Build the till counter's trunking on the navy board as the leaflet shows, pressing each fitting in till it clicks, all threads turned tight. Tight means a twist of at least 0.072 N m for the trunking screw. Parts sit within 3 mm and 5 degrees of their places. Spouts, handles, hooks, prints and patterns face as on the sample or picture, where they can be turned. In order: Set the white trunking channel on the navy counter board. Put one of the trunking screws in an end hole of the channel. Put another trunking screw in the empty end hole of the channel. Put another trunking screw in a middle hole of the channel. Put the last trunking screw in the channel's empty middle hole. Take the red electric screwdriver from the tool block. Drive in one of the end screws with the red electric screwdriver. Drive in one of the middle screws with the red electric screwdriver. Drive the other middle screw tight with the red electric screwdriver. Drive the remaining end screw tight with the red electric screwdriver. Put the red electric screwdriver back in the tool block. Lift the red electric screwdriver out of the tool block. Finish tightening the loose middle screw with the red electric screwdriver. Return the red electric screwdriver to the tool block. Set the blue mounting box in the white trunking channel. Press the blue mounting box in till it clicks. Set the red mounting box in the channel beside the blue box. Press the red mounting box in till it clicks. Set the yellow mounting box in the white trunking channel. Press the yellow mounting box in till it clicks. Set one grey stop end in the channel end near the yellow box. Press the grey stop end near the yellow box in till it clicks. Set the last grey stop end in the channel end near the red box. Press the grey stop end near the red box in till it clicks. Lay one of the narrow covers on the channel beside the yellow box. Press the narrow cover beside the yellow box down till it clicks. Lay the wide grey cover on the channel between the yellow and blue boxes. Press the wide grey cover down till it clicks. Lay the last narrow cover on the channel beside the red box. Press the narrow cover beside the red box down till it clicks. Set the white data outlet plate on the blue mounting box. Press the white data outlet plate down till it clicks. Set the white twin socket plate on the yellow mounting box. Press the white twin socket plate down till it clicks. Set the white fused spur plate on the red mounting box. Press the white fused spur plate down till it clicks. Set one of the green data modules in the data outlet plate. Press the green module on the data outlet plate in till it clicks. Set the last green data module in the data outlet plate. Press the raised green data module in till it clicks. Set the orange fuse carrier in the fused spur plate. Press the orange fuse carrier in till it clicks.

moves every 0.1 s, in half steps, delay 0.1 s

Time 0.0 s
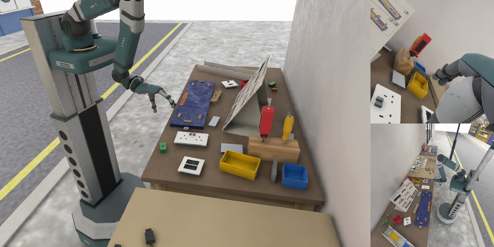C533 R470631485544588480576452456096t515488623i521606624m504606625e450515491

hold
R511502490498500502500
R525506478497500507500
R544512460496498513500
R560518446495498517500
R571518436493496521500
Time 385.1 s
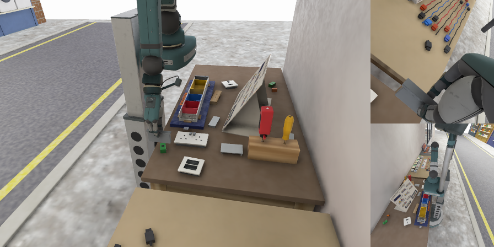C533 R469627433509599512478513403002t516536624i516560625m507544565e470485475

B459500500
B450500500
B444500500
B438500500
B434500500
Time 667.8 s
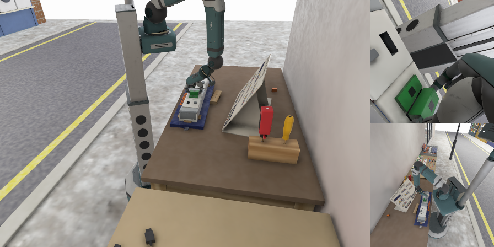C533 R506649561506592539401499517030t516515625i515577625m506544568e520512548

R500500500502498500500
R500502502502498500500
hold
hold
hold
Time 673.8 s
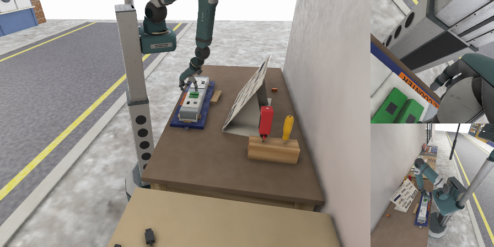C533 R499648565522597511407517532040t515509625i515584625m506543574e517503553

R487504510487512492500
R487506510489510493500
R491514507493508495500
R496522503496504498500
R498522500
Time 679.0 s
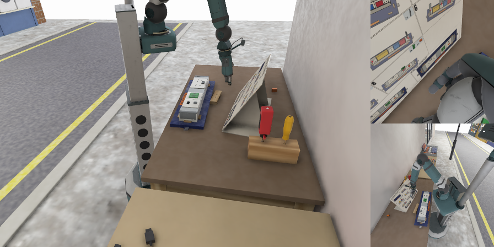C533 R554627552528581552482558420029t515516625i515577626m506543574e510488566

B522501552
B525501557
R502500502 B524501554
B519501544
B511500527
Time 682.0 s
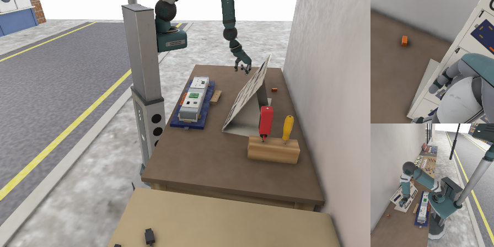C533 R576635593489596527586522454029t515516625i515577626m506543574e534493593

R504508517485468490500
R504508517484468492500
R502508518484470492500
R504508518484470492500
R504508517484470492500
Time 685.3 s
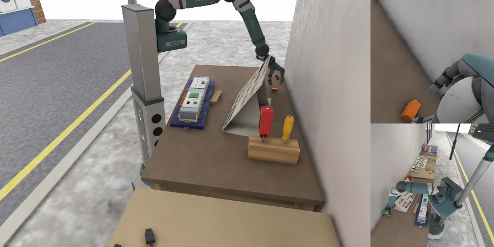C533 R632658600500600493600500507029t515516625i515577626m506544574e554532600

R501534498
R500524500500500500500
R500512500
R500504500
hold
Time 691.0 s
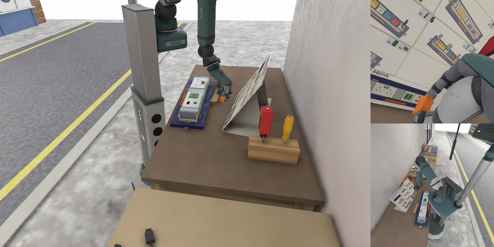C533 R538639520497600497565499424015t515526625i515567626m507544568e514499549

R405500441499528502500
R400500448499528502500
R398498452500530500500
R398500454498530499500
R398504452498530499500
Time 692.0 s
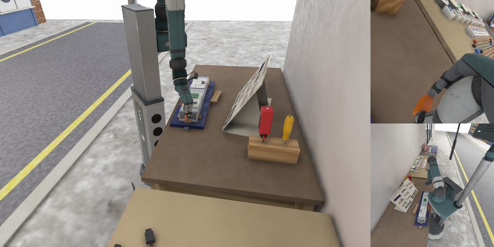C533 R495648491496600498523499403015t515526625i515567626m507544568e485506530

R504552465
R503538475
R501520485
hold
hold
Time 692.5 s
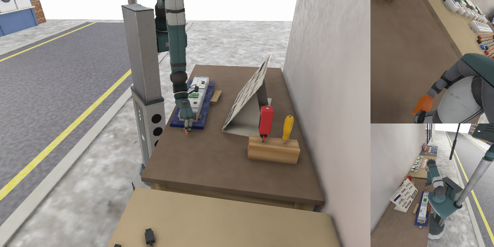C533 R495659484496600498523499403015t515526625i515567626m507544568e485519524

hold
R502510501
R502522501
R499526502
R499524502
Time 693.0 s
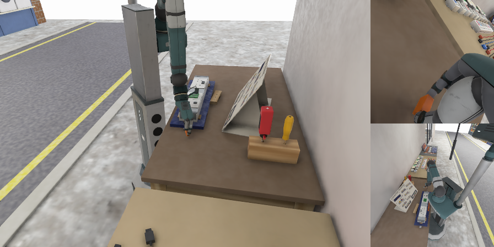C533 R496662484496600498523499403015t515526625i515567626m507544568e485521523

R500522500
R500518500
hold
R500502500
hold
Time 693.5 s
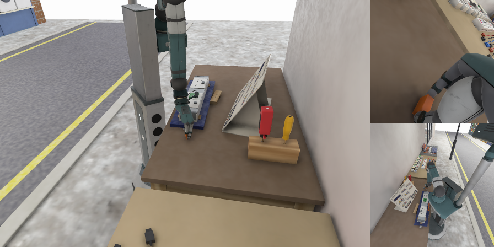C533 R495666484496600498523499403015t515526625i515567626m507544568e485526522

Rt499505499
Rt499504499i501495499
Rt500501500i500498500
Rt501499500i500501500
Rt501497500i500503500
Rt501495500i500505500
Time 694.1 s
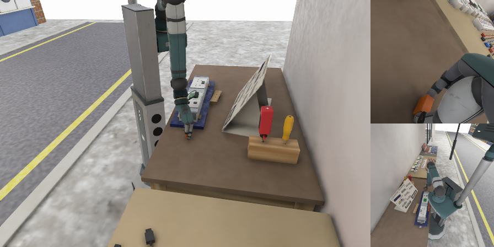C533 R495666484496600498523499403017t515524625i515568626m507544568e486526522

Rt500490499i500511499m500500502
Rt500493500i500508500
Rt500496500i500505500m500500505
hold
Rt500501500m500500503
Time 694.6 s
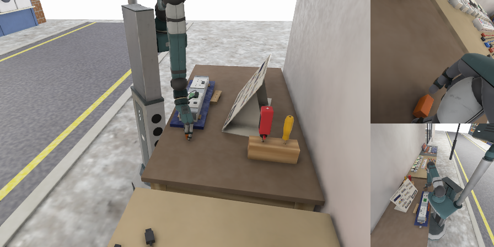C533 R495666484496600498523499403030t515516625i515578626m507544571e486526522

hold
Rm500500501
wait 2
R500480500
R502458501500500500500t500505500i500494500
R514440503500498500500t500504499i501495499m500500499
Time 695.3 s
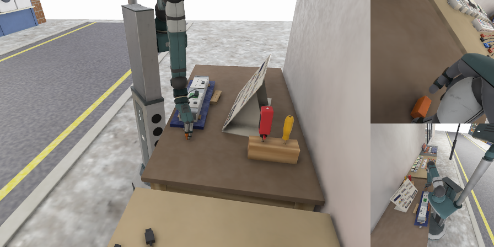C533 R496663484496600498523499403029t515517625i515578626m507544574e485524522

R531434509501494498500t500504500i500495500m499500500
R558452515501488498500t500503499i500496499
R580476519501482498500t500501500i500499500m500500501
R592494521503480499500t500503500i500496500m500500499
R596500523503480499500t500498500i500501500m500500501
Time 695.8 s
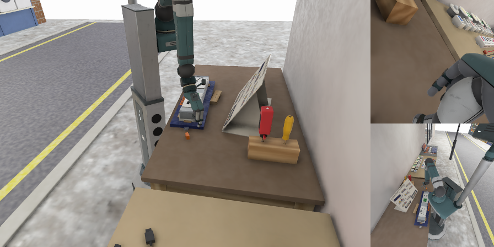C533 R509651487497600498533499406021t515522624i515571625m506543574e492512528

R590502523501480498500t500500501
R582502522501482498500t500499500m500500501
R568502519501486498500
R553502513501490498500
R531500507
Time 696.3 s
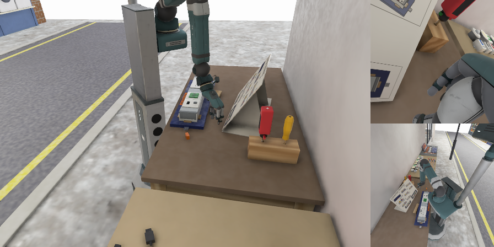C533 R530652492498600499547500412021t515522624i515572625m506543575e505513533

R511500504500498500500
hold
hold
Rt500499501i500502501
Rt500492502i501509502m500500510
Rt500485502i503516502m499513533
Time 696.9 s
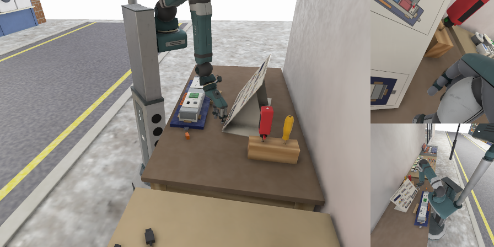C533 R532652493499600499549500413023t515521625i515574626m506543575e507513534

Rt500474499i506525499m497544547
Rt500475497i505521498m501558537
Rt500482497i505513498m502549516
Rt500491498i503505499m502521503
Ri502503499m501509499
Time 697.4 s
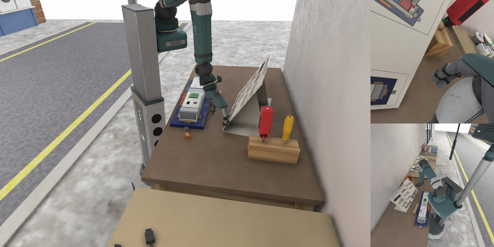C533 R532652493499600499549500413096t515490623i522602625m506601626e507513534

Ri501503499
hold
Ri500502500
hold
B499500501
B495500504
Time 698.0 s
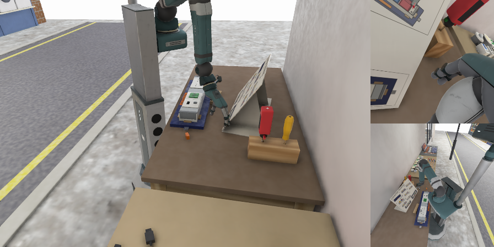C533 R532652493499600499549500413096t515488623i524606624m507606625e507513534

B489500507
B483500510
B477500512
B472500515
B466500519
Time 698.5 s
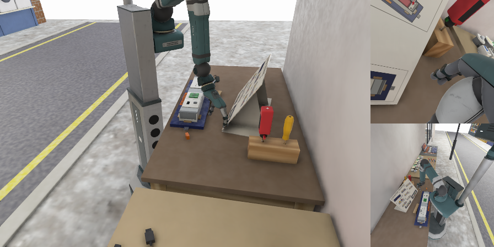C533 R530652493499600499552500415096t515488623i524604625m507606625e503513533

B462499523
R500500500 B457499527
B452499530
B448499533
B444498537
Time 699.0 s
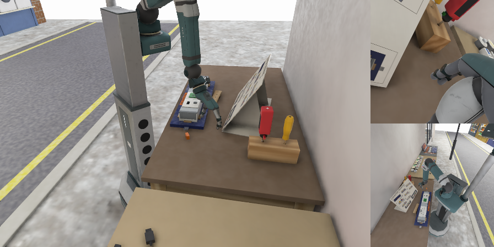C533 R521652489499600498560500420096t515488623i524604625m507606625e490513526

B440498541
R500500500 B437498542
R500500500500500500500 B434498543
R502500501 B431497546
B430497547
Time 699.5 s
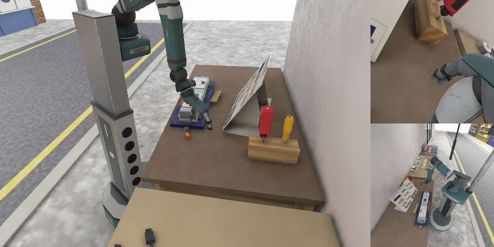C533 R508652483499600498571500430096t515488623i524604625m507606625e472514515

B427497548
B427497548
B426496549
B426496549
B425496548
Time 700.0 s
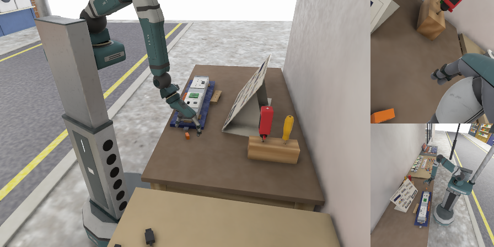C533 R495652473499600498583499444096t515488623i524604625m507606625e454513498

B426497547
B427497547
B430497547
B432497546
B434497543
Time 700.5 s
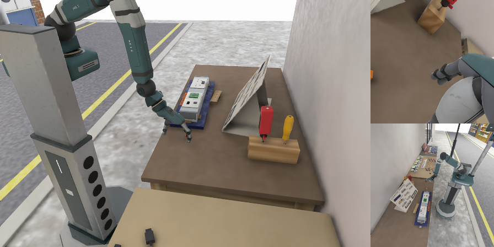C533 R483652460500600498592499460096t515488623i524604625m507606625e438513478

B436497542
B439497539
B443497536
B447498533
B452498530
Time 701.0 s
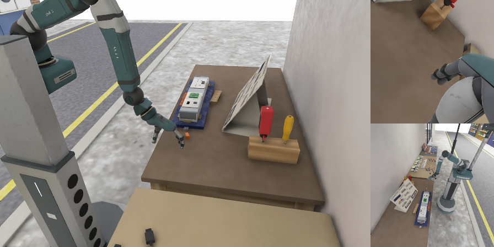C533 R475652448500600498597499475096t515488623i524604625m507606625e428513458

R500500500 B456498527
B461499523
B466499519
B471499517
R500500500 B476499513
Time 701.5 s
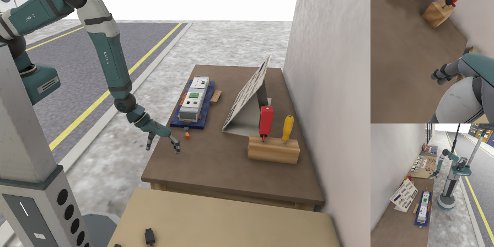C533 R470652439500600498599500485096t515488623i524604625m507606625e423513444

B482499508
B488500505
B494500503
hold
hold
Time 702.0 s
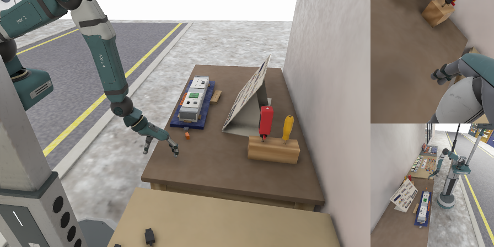C533 R469652435500600498599500489096t515488623i524604625m507606625e421513438

hold
hold
hold
hold
hold
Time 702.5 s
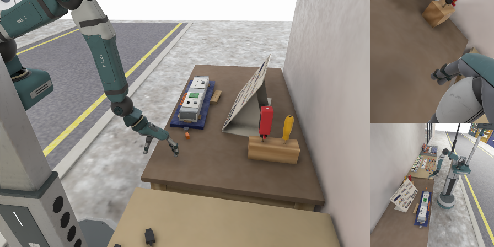C533 R469652435500600498599500489096t515488623i524604625m507606625e421513438

hold
hold
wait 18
R511500520500496500500t500511501i500493500m500492500
R524500541500490500500t500516501i500488500m500487500
R536502563500486500500t500515501i500488500m500487500
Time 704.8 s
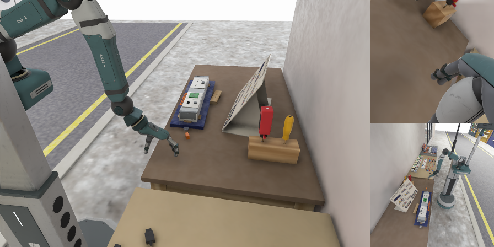C533 R470652437500600498600500490096t515491624i523602625m507604625e421514439

R544502579502484499500t500512500i500489500m500488500
R551502590502482499500t500513500i500487500m500488500
R552502594502482499500t500513500i500488500m500488500
R552502594502484499500t500512500i500488500m500488500
R552502592502484499500t500508500i500495500m500489500
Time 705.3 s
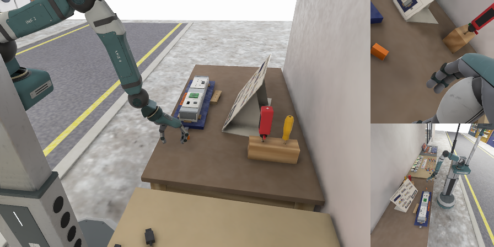C533 R483653459500600499600500507050t515515624i523579625m506581625e424518454

R548502587502486499500t500502500i500495500m500495500
R539502576502488499500t500502500i500496500m500496500
R531500560500490500500i500497500m500499500
R522500544500494500500m500498500
R513500525t500503500i500498500m500498500
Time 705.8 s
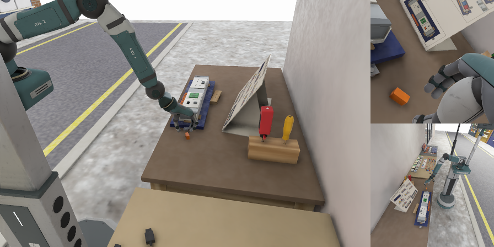C533 R493653478500600500598500517037t515521625i523572625m506573625e425523462

Rt500501500i501500500m500499500
R501500502500500500500
Rt500499500i500501500
hold
R498502501
R498516507499496498500
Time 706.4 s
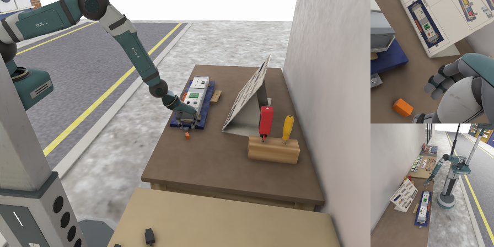C533 R495653481500600500598500519035t515522625i524572625m506571625e425524464

R498532515498494499500
R500542516498494501500
R500546515498496501500
R500540508
R499530502
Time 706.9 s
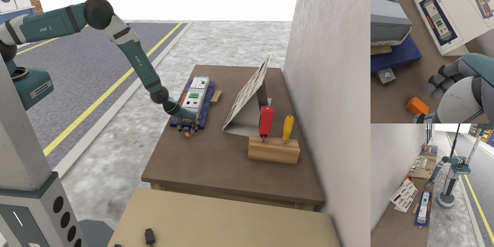C533 R495664484500600498597500523035t515522625i524572625m506571625e427534466

R500516500
hold
hold
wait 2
Rt500506500i500495500m500495500
hold
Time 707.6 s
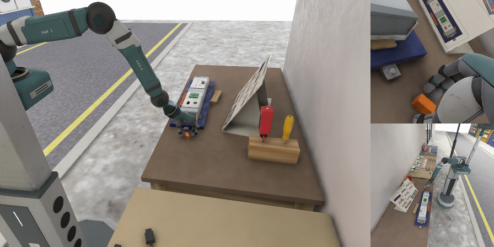C533 R495666484500600499597500523035t515522625i524572625m506571625e427536466

Ri500495500m500495500
Rt500505500i500495500m500495500
Rt500505500i500495500m500495500
Ri500495500m500495500
Rt500505500i500494500m500495500
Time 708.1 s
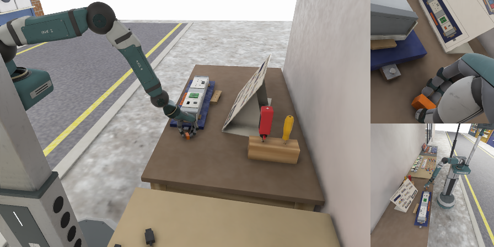C533 R495666484500600499597500523018t515531625i524563626m506563625e427536466

Rt500505500i500494500m500495500
Rt500505500i500494500m500495500
Rt500503499i500498499m500499499
Rt500506497i499498498m500498498
hold
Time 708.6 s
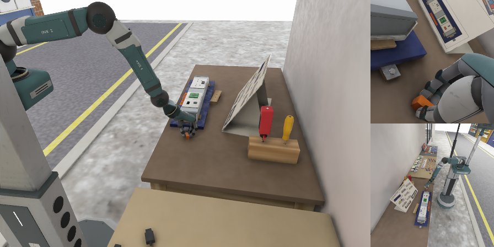C533 R495666484500600499597500523011t515533625i524559626m507559625e427536466

Rt501508498i499496499m500496499
Rt501507499
hold
hold
hold
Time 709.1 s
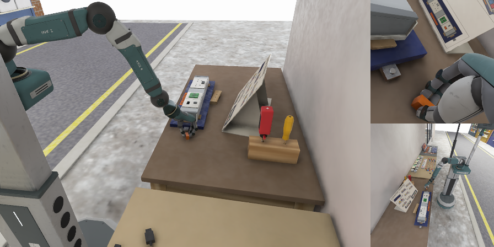C533 R495666484500600499597500523010t515534625i524559626m507559626e427536466

R500482500
R500464500
R498454501
R498454501
R500470500
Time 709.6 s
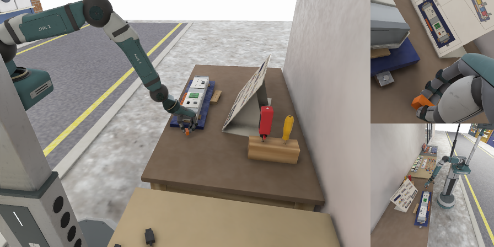C533 R495658484500600499597500523010t515533625i524559626m507559626e426530466

R500490500500500500500
hold
hold
R480488495
R458474491
R436460484
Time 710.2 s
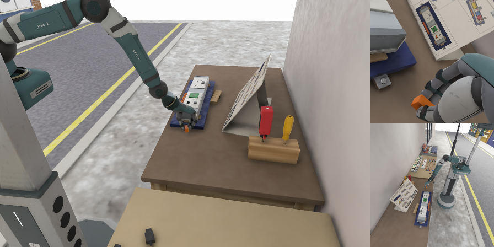C533 R493655484500600499597500523010t515533625i524559626m507559626e425525466

R420452480
R415450477499500502500
R418452479
R431460483
R449470487
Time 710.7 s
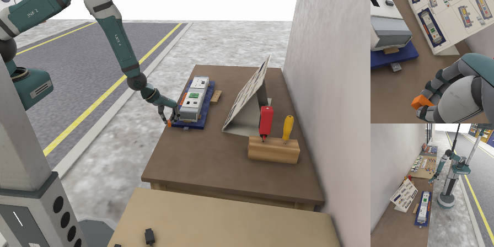C533 R473643479500600498597500523010t515533625i524559626m507559626e417507463

R471484493
hold
hold
hold
hold
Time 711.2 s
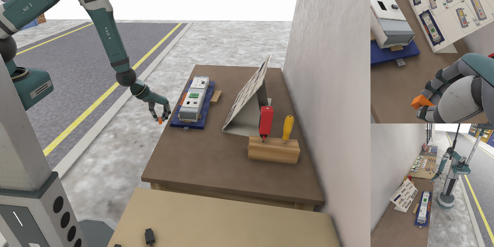C533 R466639477500600498597501523010t515533625i524559626m507559626e414502463

hold
B502500499
B508500496
B516500492
B525500487
